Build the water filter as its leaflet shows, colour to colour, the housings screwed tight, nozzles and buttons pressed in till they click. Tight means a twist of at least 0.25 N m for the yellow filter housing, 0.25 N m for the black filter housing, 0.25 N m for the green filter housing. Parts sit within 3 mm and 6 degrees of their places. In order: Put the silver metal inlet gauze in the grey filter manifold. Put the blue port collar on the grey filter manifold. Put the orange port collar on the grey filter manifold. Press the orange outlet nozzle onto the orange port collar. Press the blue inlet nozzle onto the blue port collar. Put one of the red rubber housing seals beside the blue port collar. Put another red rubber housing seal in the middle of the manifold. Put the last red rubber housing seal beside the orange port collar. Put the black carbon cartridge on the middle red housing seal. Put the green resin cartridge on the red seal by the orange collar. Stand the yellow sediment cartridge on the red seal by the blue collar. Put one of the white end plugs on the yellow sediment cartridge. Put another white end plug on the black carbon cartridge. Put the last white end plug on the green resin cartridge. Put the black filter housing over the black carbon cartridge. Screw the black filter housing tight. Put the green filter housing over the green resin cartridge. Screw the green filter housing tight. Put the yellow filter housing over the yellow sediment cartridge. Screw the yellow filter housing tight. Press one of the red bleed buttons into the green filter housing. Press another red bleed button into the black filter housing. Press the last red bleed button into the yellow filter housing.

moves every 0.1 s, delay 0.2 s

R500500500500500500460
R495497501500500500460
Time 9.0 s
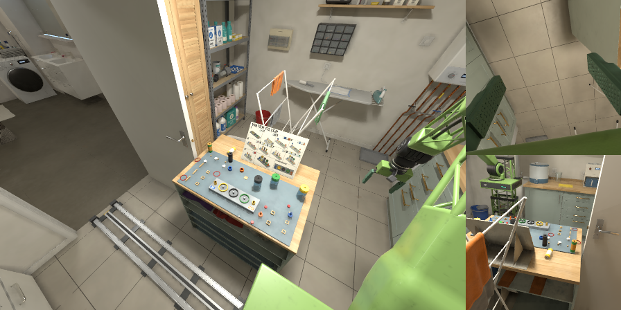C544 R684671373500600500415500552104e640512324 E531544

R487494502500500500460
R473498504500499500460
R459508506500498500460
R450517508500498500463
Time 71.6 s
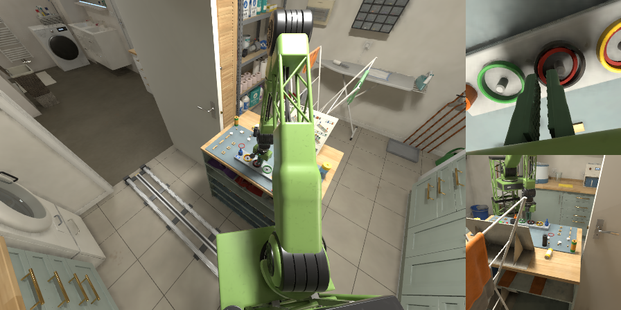C550 R546715414500600500435500576002e546536415 E492550

R499500490500523500500
R500500491500518500500
R500504495500510500500
R500510499
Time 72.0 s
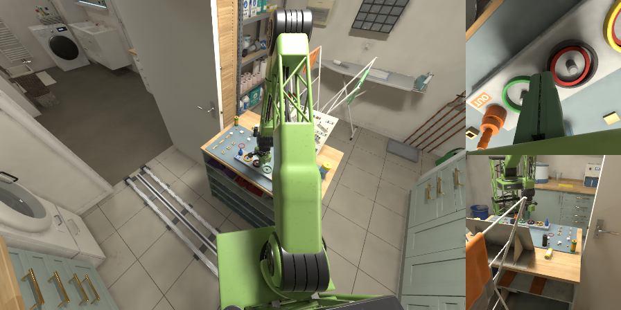C550 R546715410500600500460500592000e546536415 E492550

R500512500
R500511500500500500500
R499506502
R498502504
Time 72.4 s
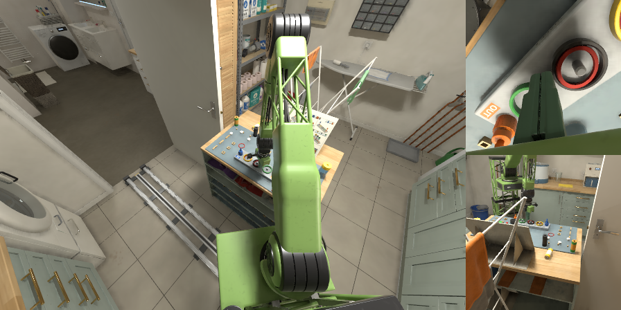C550 R546720410500600500466500594000e546541418 E492550

R498500504
R499499504
R499495503
R500490500
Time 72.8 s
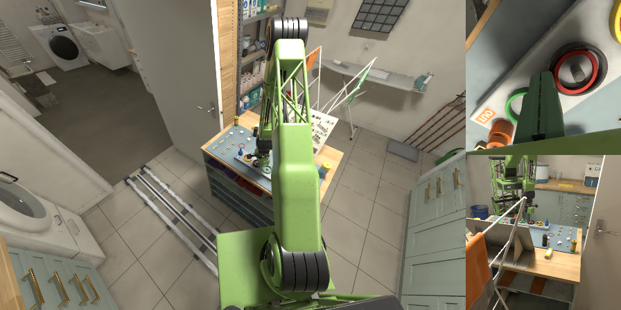C550 R545720411500600500466500594000e545541418 E492550

R500488499
R500490500
R500494500
R500498500
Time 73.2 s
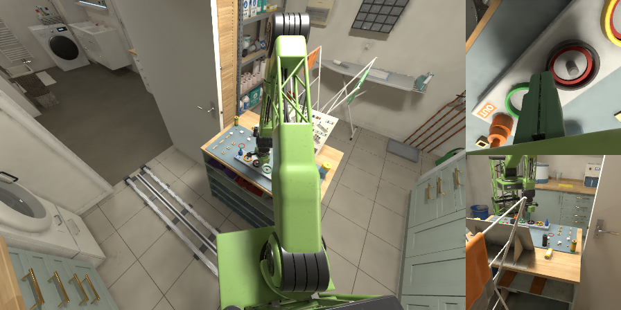C550 R545716411500600500466500594000e545537415 E492550

hold
hold
R497494507500500500514
R492488516
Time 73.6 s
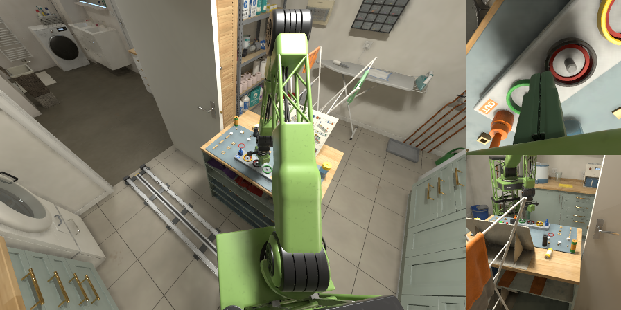C550 R545715411500600500466500594000e545536415 E492550

R485491530
R479499543
R475505551
R474506552
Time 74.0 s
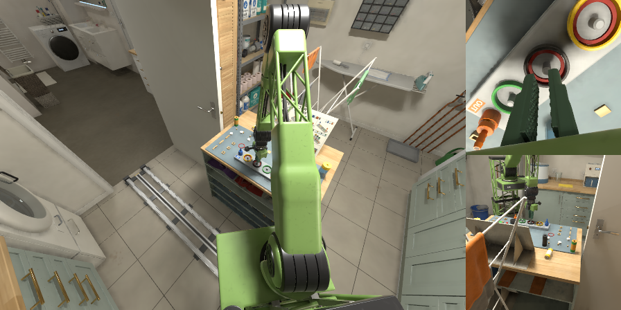C550 R538712426500600500466500594014e540534413 E492550

R474507553
R474508554
R474509552
R476511548
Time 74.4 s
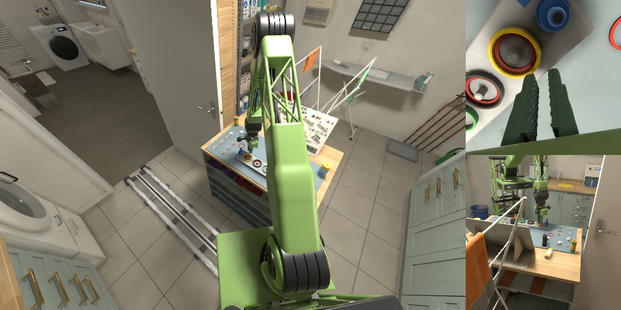C550 R527716449500600500466501594014e531540417 E492550

R482513537
R489514524
R495509511
R498504503
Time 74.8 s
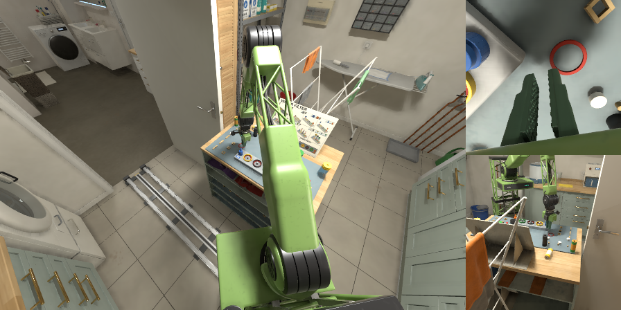C550 R521720462500600500466501594014e526549421 E492550

hold
hold
R500508500
R501516500
